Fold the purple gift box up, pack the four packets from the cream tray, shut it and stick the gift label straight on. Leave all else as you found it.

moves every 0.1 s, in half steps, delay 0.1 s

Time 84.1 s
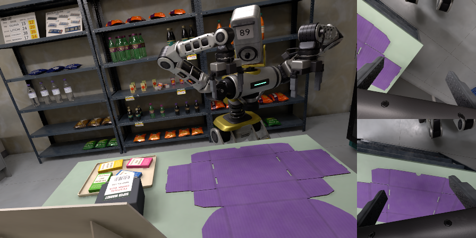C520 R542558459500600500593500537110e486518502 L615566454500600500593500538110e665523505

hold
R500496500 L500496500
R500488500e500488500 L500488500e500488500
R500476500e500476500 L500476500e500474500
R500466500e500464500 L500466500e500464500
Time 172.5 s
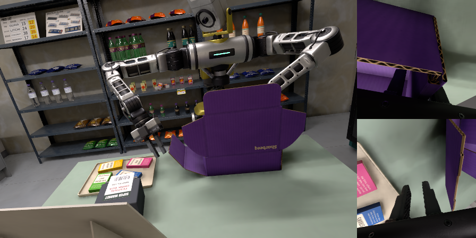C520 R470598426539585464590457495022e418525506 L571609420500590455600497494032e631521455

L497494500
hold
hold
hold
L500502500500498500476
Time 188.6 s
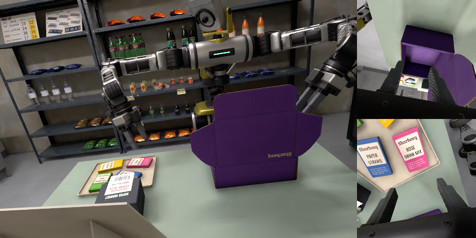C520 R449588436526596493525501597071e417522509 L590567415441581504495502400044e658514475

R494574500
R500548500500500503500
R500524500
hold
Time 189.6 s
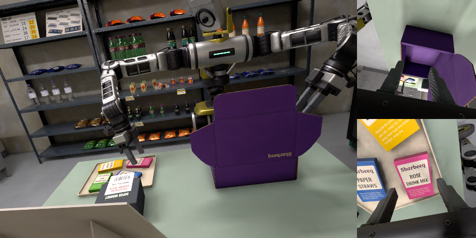C520 R445604437525597495518500598071e418523505 L590567415441581504495501400044e658514475

hold
R500500500
hold
R500502500500500500496
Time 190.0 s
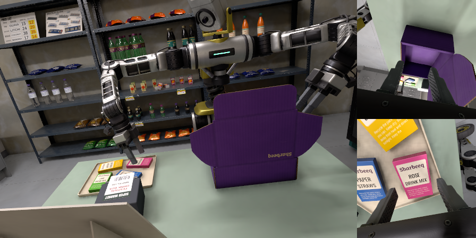C520 R445604437525597495518500598071e418523505 L590567415441581504495501400044e658514475

R498514501
R497532503500500500496
R497532500
R499520498500500500496
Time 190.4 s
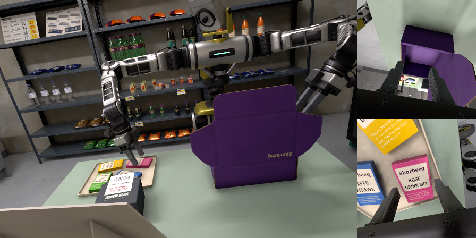C520 R445607437525597495518500598063e418524504 L590567415441581504495501400044e658514475

R500508500
R500502500500500500496
hold
R500500500500500500496
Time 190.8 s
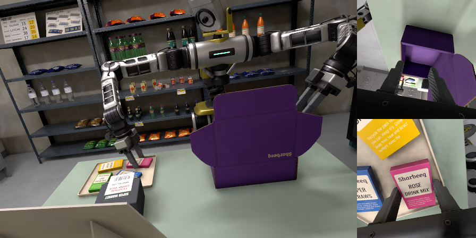C520 R445610437525597495518500598056e419524503 L590567415441581504495501400044e658514475

hold
R500500500500500500496
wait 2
R500488500
R500470500
R500440500
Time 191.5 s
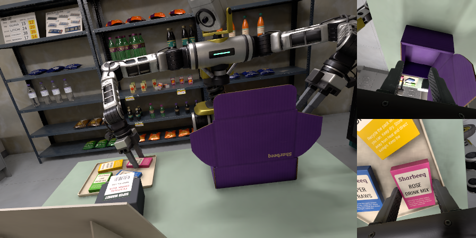C520 R445609437525597495518500598055e418524503 L590567415441581504495502400044e658514475

R500410500
R519400497500508500500
R545406488500516500500
R574436479502526499500
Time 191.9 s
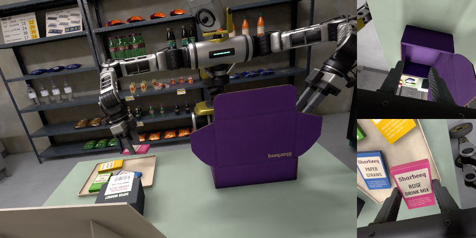C520 R446592437525597494520501598055e417523509 L590567415441581504495501400044e658514475

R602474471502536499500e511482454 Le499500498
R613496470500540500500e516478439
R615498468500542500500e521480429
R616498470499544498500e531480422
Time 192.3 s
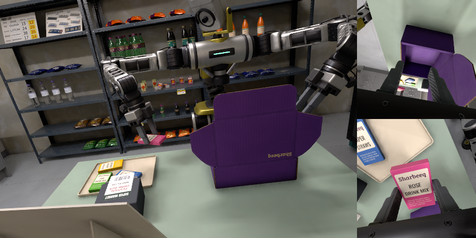C520 R467583431523597489543500590055e419519500 L590567415441581504495502400044e658514475

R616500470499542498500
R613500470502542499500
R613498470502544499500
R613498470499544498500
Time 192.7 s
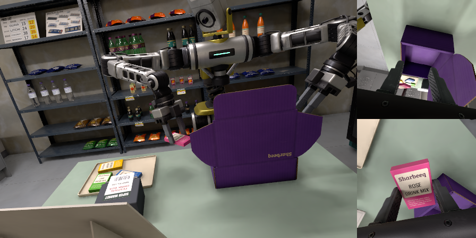C520 R492583424518597482569500572055e429515480 L590567415441581504495501400044e658514475

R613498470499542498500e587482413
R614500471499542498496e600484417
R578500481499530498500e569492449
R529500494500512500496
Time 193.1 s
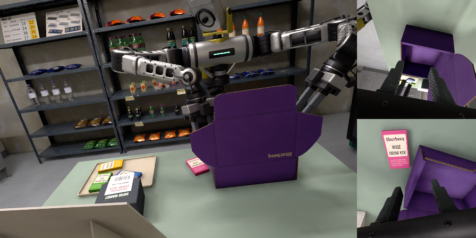C520 R517583418512597477589500546047e448511461 L590567415441581504495501400044e658514475

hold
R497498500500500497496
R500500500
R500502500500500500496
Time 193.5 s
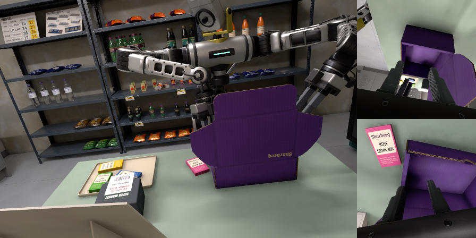C520 R521583417511597476591500541039e451511458 L590567415441581504495502400044e658514475

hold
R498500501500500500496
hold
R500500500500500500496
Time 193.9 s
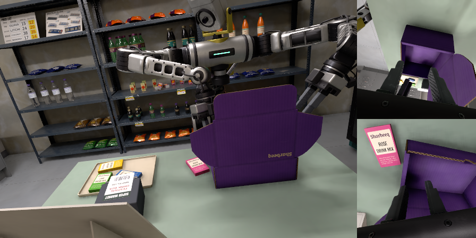C520 R521583417511597476591500541031e451511458 L590567415441581504495502400044e658514475

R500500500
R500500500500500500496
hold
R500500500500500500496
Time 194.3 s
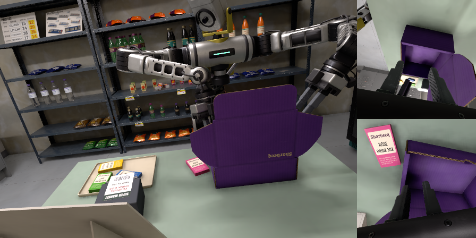C520 R521583417511597476591500541023e451511458 L590567415441581504495502400044e658514475

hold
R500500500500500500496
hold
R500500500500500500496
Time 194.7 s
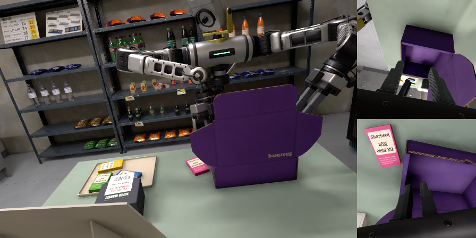C520 R521583417511597476591500541015e451511458 L590567415441581504495502400044e658514475

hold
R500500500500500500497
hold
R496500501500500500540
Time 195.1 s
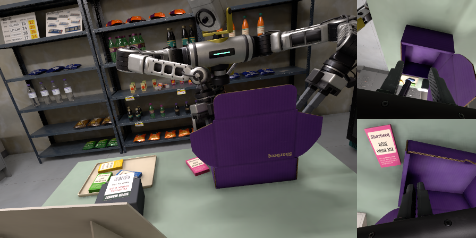C520 R521583417511597476591500541006e451511458 L590567415441581504495502400044e658514475

R484500506500502500540
R469500513500504500540
R444500521500506500522
R427500528500508500500
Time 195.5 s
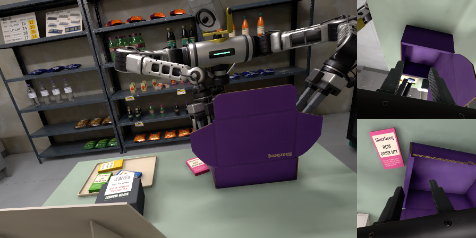C520 R517583418511597476592500540046e448511461 L590567415441581504495502400044e658514475

R417506532500508500500
R428522530501508502500
R462554517e481518518
R493578504500502500500e504522492
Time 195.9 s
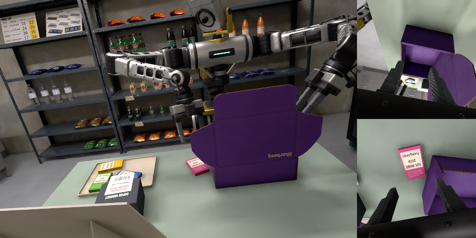C520 R501585425509597476594500534068e435514472 L590567415441581504495501400044e658514475

R504580499
R506568498
R504546499
R503524500
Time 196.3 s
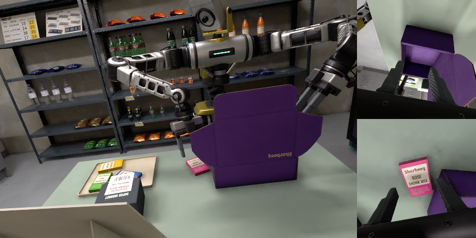C520 R500602425509597476594500533068e437520469 L590567415441581504495502400044e658514475

R500510500
hold
hold
R503518500
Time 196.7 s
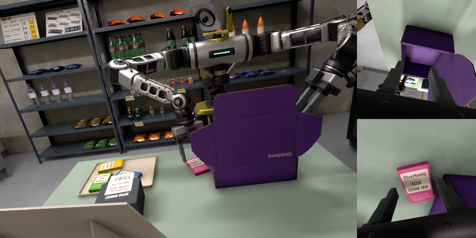C520 R500605425509597476594500534068e438521469 L590567415441581504495502400044e658514475

R503534500
R501530502
R500516500
hold
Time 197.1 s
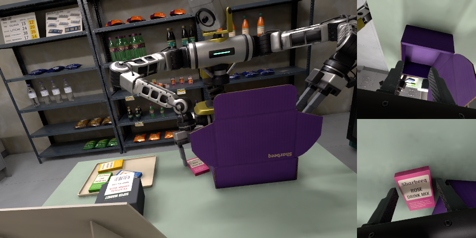C520 R501610425509597476594500534068e439524467 L590567415441581504495502400044e658514475

R500502500
hold
hold
R500500500500498500496
hold
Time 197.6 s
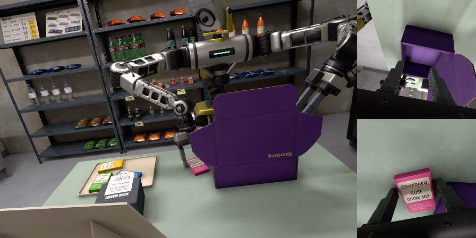C520 R501611425509597476594500534068e439525467 L590567415441581504495501400044e658514475

hold
R500500500500502500496
hold
R500500500500500500496
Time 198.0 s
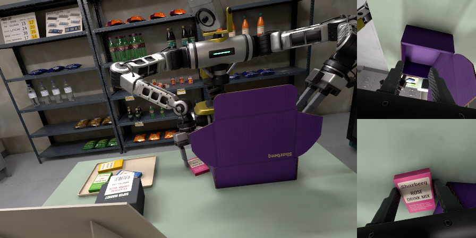C520 R501611425509597476594500534060e439525467 L590567415441581504495502400044e658514475

hold
R500500500500500500496
hold
R500500500500500500496
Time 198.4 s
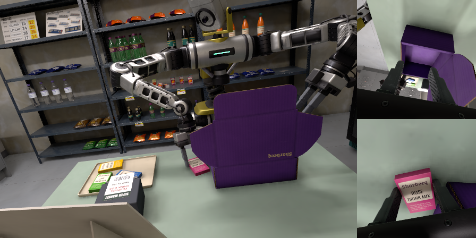C520 R501611425509597476594500534055e439525467 L590567415441581504495502400044e658514475

R500496500
R498482501
R497462500500500500506
R494432500e486464514 Le499500498
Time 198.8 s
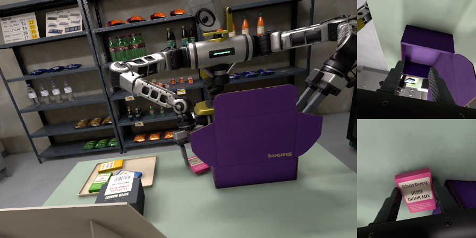C520 R501608425509597475594500534055e438524468 L590567415441581504495502400044e658514475

R496404498e484450519
R507396496500502500500
R529406491501506502500
R565444481501512502500
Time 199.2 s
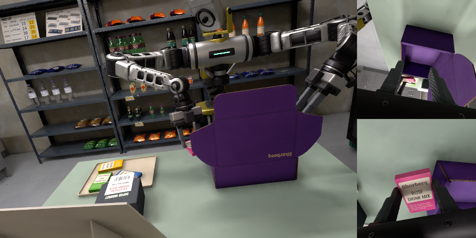C520 R501588424509596475595500533055e436515471 L590567415441581504495501400044e658514475

R599480471500518500500e582482430
R613498470500520500500e604490425
R615498468499520498500e607498435
R613500470499520498500e609502446
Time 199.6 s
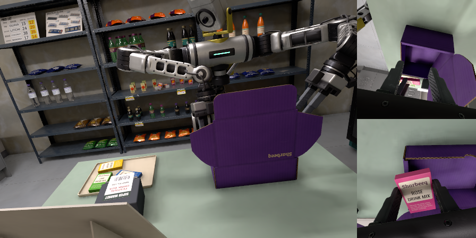C520 R523583418505597475598500520055e452511458 L590567415441581504495502400044e658514475

R613500470499518498500e616502457
R614500471499518498500
R607502472500518500500
R577516479500514500500
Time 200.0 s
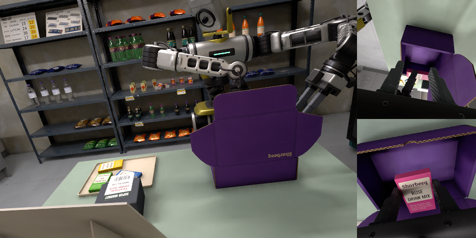C520 R548583412501597475600500505055e477512448 L590567415441581504495502400044e658514475

R543528489
R515522496497502500500
hold
hold
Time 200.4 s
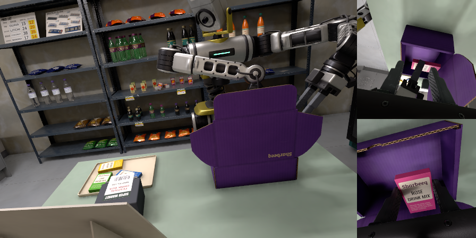C520 R556587409500597474600500500055e490516446 L590567415441581504495501400044e658514475

hold
R499524498
R499550498
R500568500e507534499
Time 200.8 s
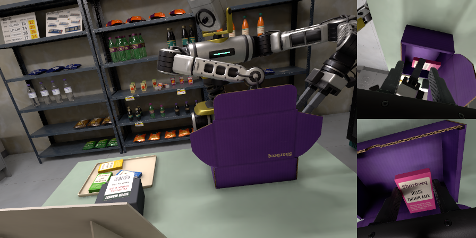C520 R556591409499597474600500500055e490517446 L590567415441581504495501400044e658514475

R500570500e511532501
R500566500
R497558500
R498538501
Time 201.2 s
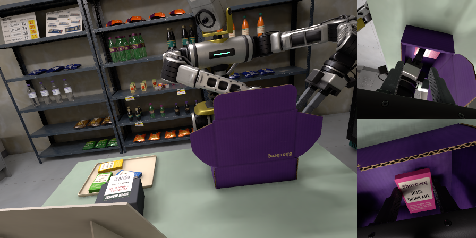C520 R556606409499597474600500500055e493525446 L590567415441581504495502400044e658514475

R500520500
hold
hold
hold
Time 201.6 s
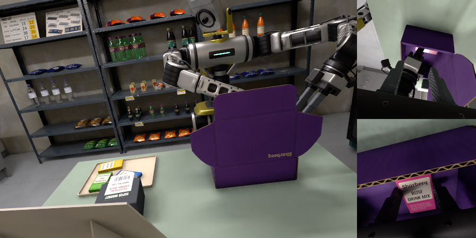C520 R556610409500597474600500500055e494529446 L590567415441581504495501400044e658514475

R500500500500500500516
hold
hold
hold
R501490502
